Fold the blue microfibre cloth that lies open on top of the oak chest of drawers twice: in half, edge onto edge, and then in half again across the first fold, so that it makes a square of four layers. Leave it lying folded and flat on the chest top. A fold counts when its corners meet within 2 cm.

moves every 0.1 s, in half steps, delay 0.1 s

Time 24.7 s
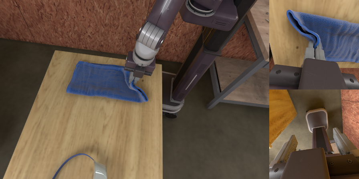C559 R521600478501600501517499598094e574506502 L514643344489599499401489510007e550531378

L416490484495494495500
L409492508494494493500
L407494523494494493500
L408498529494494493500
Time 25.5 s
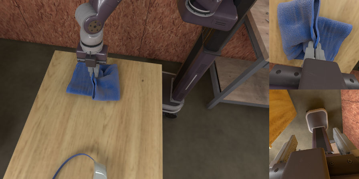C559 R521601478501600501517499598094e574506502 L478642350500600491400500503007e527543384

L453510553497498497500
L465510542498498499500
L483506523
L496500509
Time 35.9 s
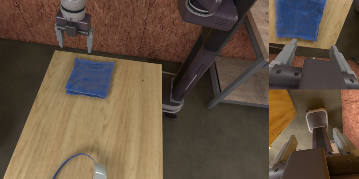C559 R521600478501600501517499598094e574506502 L463624364491599496401491507085e526537394

hold
hold
hold
hold
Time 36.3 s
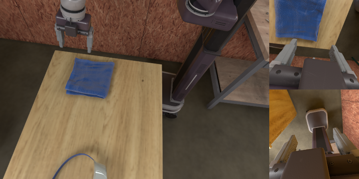C559 R521601478501600501517499598094e574506502 L463624364491599496401491507085e526537394

done
